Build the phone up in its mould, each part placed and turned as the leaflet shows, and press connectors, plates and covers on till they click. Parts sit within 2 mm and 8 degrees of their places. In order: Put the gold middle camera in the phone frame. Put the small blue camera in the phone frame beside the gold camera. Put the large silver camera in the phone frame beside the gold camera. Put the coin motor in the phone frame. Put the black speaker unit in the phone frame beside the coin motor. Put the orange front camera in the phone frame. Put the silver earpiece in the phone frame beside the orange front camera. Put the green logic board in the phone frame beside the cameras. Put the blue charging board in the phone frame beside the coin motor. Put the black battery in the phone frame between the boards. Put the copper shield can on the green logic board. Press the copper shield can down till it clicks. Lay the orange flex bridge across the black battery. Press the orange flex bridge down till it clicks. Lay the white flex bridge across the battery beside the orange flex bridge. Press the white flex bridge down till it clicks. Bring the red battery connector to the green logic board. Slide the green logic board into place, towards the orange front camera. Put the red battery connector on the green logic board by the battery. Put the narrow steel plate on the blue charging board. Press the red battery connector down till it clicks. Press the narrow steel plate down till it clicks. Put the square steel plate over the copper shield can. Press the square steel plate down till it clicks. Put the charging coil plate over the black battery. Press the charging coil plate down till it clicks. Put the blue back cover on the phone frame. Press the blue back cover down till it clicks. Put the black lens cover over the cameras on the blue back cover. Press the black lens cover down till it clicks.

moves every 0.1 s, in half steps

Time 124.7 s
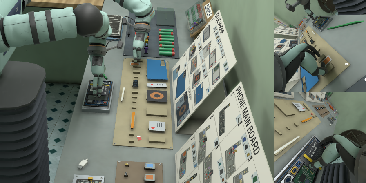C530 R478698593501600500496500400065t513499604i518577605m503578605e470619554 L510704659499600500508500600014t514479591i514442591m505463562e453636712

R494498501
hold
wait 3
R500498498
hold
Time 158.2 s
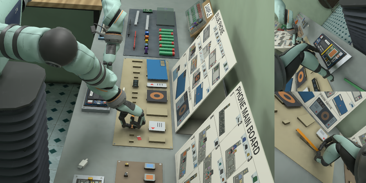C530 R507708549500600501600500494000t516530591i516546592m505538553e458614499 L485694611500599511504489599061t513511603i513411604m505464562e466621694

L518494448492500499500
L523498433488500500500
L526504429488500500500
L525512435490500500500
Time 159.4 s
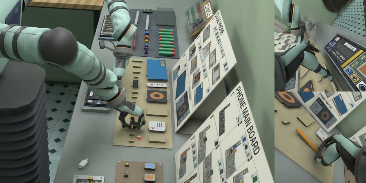C530 R507708548500600501600500494000t516530591i516546592m505538553e458614499 L493698590500600500504500600061t513511603i513411604m505464562e474630679

hold
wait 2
R498494502 L498488502
R498490502 L498482502500498500500t500496501i500507501
R498478502 L497482508500490500500t500491501i499512496
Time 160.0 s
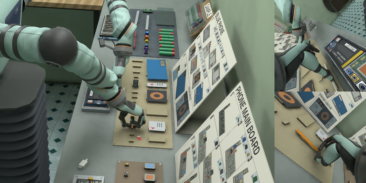C530 R507707549500600501600500494000t516530591i516546592m505538553e458614499 L493696591500600500504500600059t513510603i513413604m505464562e474629679

R495468503 L497484516500482500500t500488497i499515490
R488474512 L500486528500468500500t500489494i500512487e491460517
R478482523 L500488538500456500500i501510491
R465486541 L499488542500450500500t501497493i501510496
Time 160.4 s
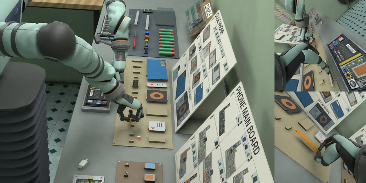C530 R505703550500600501600500494000t516530591i516546592m505538553e457611500 L493694595500600500485500599035t513495603i513431594m505464562e471620684

R452486557498498500500 L501490545500446500500i501509499
R445490566 L501492547500444500500t499500488i501512500
R442492570 L499494546500444500500t500493492i502512500
R442496570 L501498545500444500500t501490495i501505500
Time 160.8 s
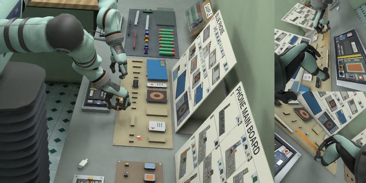C530 R495701563501600500600499495000t516530590i516546592m505538553e462609509 L494692605500600500446500584027t513493594i514443592m505464562e467617691

R443498568 L501498545500444500500t501489498i501505500
R445500564 L501500545502444500500t501490499
R451502555 L501502545502444500500t501490500
R463504539502498502500 L499506544500444500500t501490500
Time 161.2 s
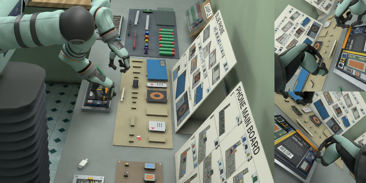C530 R483701577501600500600499495000t516530590i516546592m505538553e467610523 L494693615500600500416500555011t514480591i515450592m505464562e465619696

R478504525 L499508542500446500500t500501499i500502499
R488502512 L500508538502450500500t500501498i501504498m500500498
L501510535502456500500t500499500i499500500m500499500
L500510524502466500500m500500501
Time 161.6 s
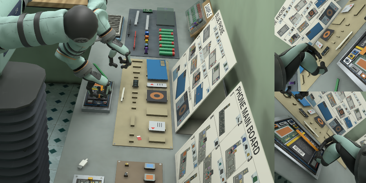C530 R478702582499600501600501496000t516530590i516546592m505538553e468611527 L495695626500600499401500514005t514476590i516452591m505463561e464621697

L497508516502478500500t500497501i499498501m500500501
Lt500501500
L498498502502498500500t500498498i500502498m500500499
R498496500500500498500 Lt500497500i500499500m499500500
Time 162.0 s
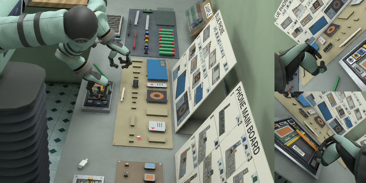C530 R478702582499600501600501496000t516530590i516546592m505538553e468611527 L495696628500600500400500504004t515474590i515451591m505463562e465621697

Lt500497500i500499500m500500501
Lm500500501
R498498498
hold
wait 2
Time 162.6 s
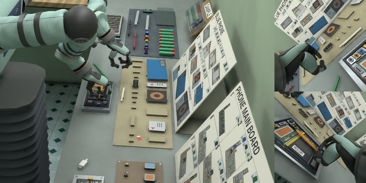C530 R479702582500600501600500496000t516530590i516546592m505538553e468611527 L495696628500600501400500504002t515471590i515450591m505463563e465621697

R498502498500498502500
R499508496499496504500
R498510498
R498506498
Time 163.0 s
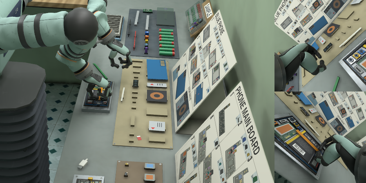C530 R479704582498600500600502498000t516530590i516546592m505538553e468612526 L495696628500600501400500504002t515471590i515450591m505463563e465621697

R498502500
R498500500
hold
hold
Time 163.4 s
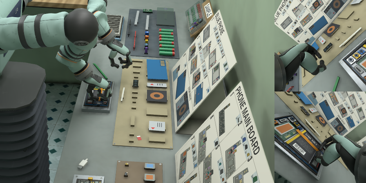C530 R479704582498600500600502498000t516530590i516546592m505538553e468613526 L495696628500600500400500504002t515471590i515450591m505463563e465621697

Rt500505498i500496498
Rt500502499i500499499
Rt500499500i500501500
Rt500498500i500502500
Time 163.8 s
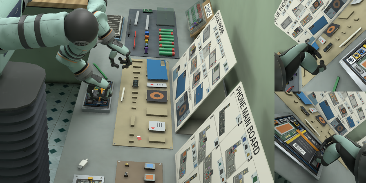C530 R479704582498600500600502498000t516530590i516547592m505538553e468613526 L495696628500600501400500504002t515471590i515450591m505463563e465621697

Rt500497500i500502500
Rt500499500i500503500m500499504
Rt499500500i499502500m500500505
Rm500500505
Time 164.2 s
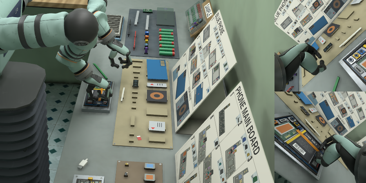C530 R479704582498600500600502498003t515528591i516550592m505538556e468613526 L495696628500600501400500504002t515471590i515450591m505463563e465621697

Ri499501500m500500505
Rm500499504
Rm500499503
Rm500499502 L498498502
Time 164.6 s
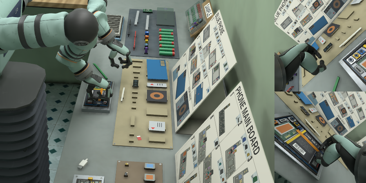C530 R479704582498600500600502498002t515529591i515551592m505537561e468613526 L495696628500600500400500504002t515471590i515450591m505463563e465621697

R498494500 L501496516500498500500
R498490500t500497500i500503500m500500501 L506494537
R495490503500508500500t499491500i499508500 L512494565500496500500
R496494510500518500500t499489500i499510500 L515498585500494500500
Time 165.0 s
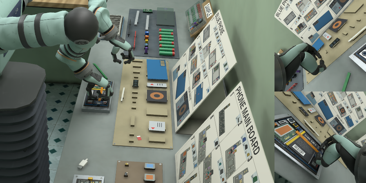C530 R479703582498600501600502493010t515523591i515556592m505537562e468612527 L497696639500600500400500502002t515471590i515450591m505463563e460620704

R497494518500530500500 L518504592500494500500e446492556
R497494522500542502500 L517506586500494498500
R494492525502550502500 L512506565
R494492525502552502500 L508504540500498500500
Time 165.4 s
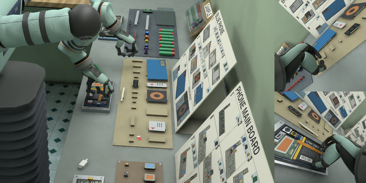C530 R478702588497600502592503461019t514517590i514561592m505537562e470614536 L501698656500600500400500498002t515471590i515450591m505463563e449619714

R496492526500552502500 L503500517
R496494526500552502500 L500498502
R496492524502548500500
R497492520502542500500
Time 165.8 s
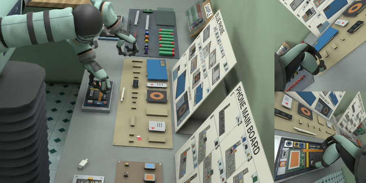C530 R477701594497600504571505429019t514517590i514561592m505537562e470617546 L501698657500600500400500498002t515471590i515450591m505463563e447620716

R496494514500530500500
R494496509500518500500
R497496504500510500500
hold
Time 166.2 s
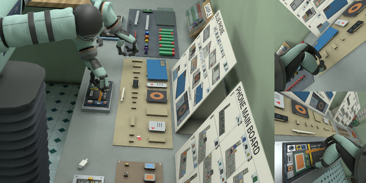C530 R477701596497600504561505421019t514517590i514561592m505537562e470618550 L501698657500600500400500498002t515471590i515450591m505463563e447620716

hold
hold
hold
hold
L498496498
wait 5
R496502514497500495500
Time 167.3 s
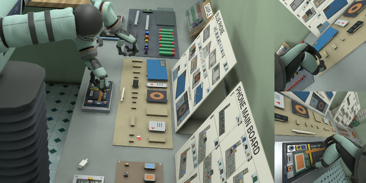C530 R477701596497600503561504421019t514517590i514561592m505537562e470618550 L501698657500600500400500498002t515471590i515450591m505463563e447620716

R491508529493500493500
R490508535491500492500
R491508533493498493500
R493506517497498495500
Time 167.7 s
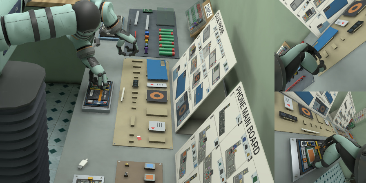C530 R476703603502600497561496421019t514517590i514561592m505537562e468620562 L501698657500600500400500498002t515471590i515450591m505463563e447620716

R495504503498500498500
R498502498
R499502496
R498506498502500502500
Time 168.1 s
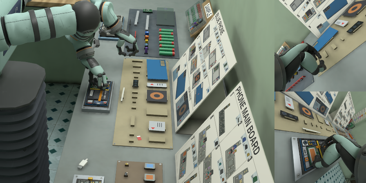C530 R476704603503600497561496421019t514517590i514561591m505537562e467621563 L501698657500600500400500498002t515471590i515450591m505463563e447620715

R498510498504500503500e506520489
R498514498506500503500
R498518498i499501501
R498520498503500505500i499501502
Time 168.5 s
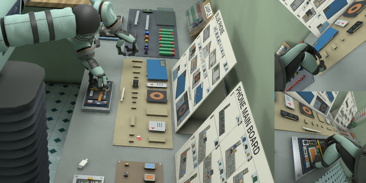C530 R476705604502600500561499421019t514518589i514561589m505537562e468623561 L501698657500600500400500498002t515471590i515450591m505463563e447620715

R498522498i499501503
R498522498t500500502i499500504
Rt500499503i499501505
hold
Rt500499503i499501505
Rt500499503i499501506
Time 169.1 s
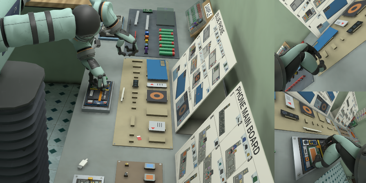C530 R476705604501600501561500421018t514518589i514561589m505537562e469623560 L501698657500600500400500498002t515471590i515450591m505463563e447620715

R498516498498498500500
R498510498496498499500t500499503
R498506498496500499500t500499503i499502506
R498502498496500499500i499503505
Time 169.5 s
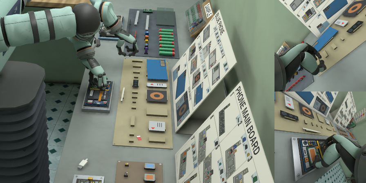C530 R476704603502600498561497421018t513517591i514559592m505537562e468622561 L501698657500600500400500498002t515471590i515450591m505463563e447620715

R498502498
R499502496i498505503
R499502496500500500500t500499500
R499502496i499506502
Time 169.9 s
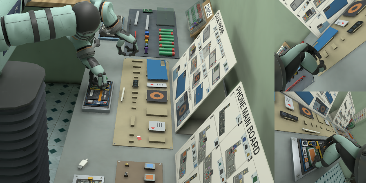C530 R476704603503600497561496421018t513517592i514559594m505537562e468621562 L501698657500600500400500498002t515471590i515450591m505463563e447620715

R499500496500500500500i499506501
R499494496t501500499i499506500
R499490496i499505500
R498486498t500500499i500501499
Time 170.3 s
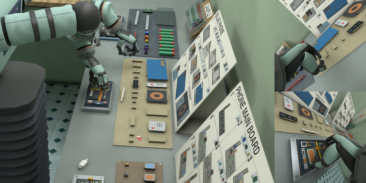C530 R476703603503600497561496421021t514517591i513565594m505537562e468620562 L501698657500600500400500498002t515471590i515450591m505463563e447620715

R496488497t500500499i501497498
hold
hold
Ri500499499
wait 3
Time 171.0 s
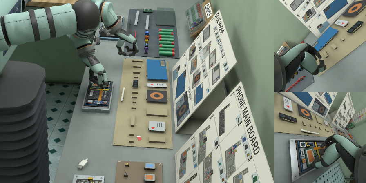C530 R476702603502600497561496421019t514517591i514562591m505537562e468619561 L501698657500600500400500498002t515471590i515450591m505463563e447620716

hold
R498488500
R501480496500498500500t500502500i500497500
R505482483500492500500t500505500i500495500
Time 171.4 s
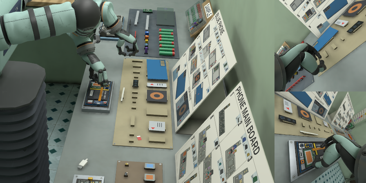C530 R476700603502600497562496421019t514517591i514561591m505537562e468618561 L501698657500600500400500498002t515471590i515450591m505463563e447620716

R507486467500484500500 L497496493
R517486444502474500500i500495500 L498490477
R524486423502464500500t500502500i500495500 L497484457
R529486409500458502500t500502500e501470393 L494484426
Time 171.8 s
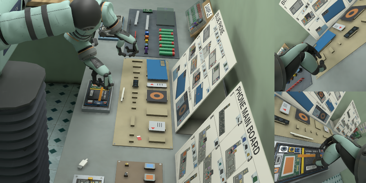C530 R481697589503600499579497438010t514522591i515554592m505537562e469612547 L501696650500600500400500498002t515471590i515450591m505463563e450619713

R531488406500454502500t500502500i500498500e493474379 L491490401
R532492404502454502500t501503500e481480376 L494500388e574510415
R529496407502456502500t500500499i500498499e473486376 L492510383e572516402
R528496415500458500500t500501500i500499500e465490387 L493514390e562520401
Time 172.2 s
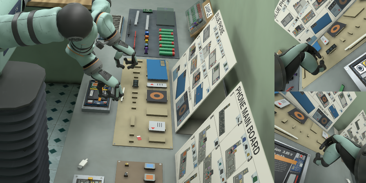C530 R488696569501600500595499469007t514524590i515552591m505537562e465607520 L500698626500600500400500498002t515471590i515450591m505463563e465621695

R522498425500462500500i500499500 L493520402e549524407
R515500444500472502500t500503499i500497499m500500499 L493522428
R510500465500484500500t500500499i500500499m500500501 L495516457
R504502486500494500500t500501500i500501500m500500501 L495510483
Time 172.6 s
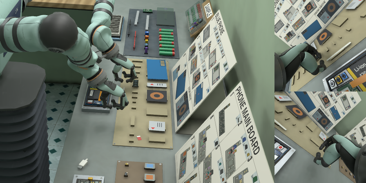C530 R492697557500600501599500487005t514526590i515551591m505536562e458606503 L499702612500600501400500498002t515471590i515450591m505463563e473626679

Rt500500501
R500496502498500500500
R498496502
hold
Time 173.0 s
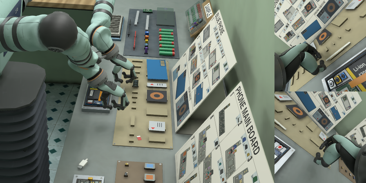C530 R492697558500600500599500487006t514526591i515553591m505536563e457606503 L499703612500600500400500498002t515471590i515450591m505463563e474626679

hold
hold
R500498502 L500498502
hold
R498496502
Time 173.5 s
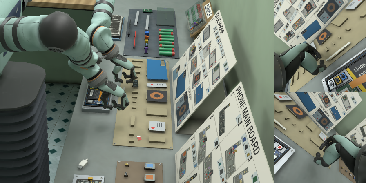C530 R492697558500600500599500487006t514526591i515553591m505536563e458606503 L499703612500600500400500498002t515471590i515450591m505463563e474626679

hold
hold
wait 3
L497502495
L497508491
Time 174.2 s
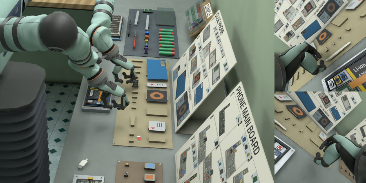C530 R492697558500600500599500487006t514526591i515553591m505536563e458606503 L499703611500600500400500498002t515471590i515450591m505463563e474627679

L497510491
L499508494
L498510498
R498498502 L498512500
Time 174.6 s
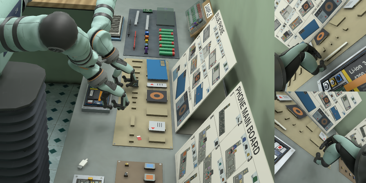C530 R492697558500600500599500487006t514526591i515553591m505536563e458606503 L499706610500600500400500498002t515471590i515450591m505463563e474629677

L498508500
hold
L498498502
L498498502
hold
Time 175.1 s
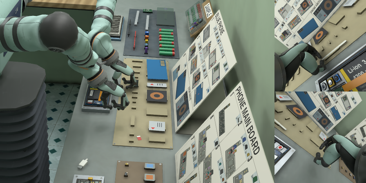C530 R492697558500600500599500487006t514526591i515553591m505536563e458606503 L499708610500600500400500498002t515471590i515450591m505463563e474630677

hold
Lt500496500i500505500
hold
Lt500496500i501505500
Lt500496500i501505500
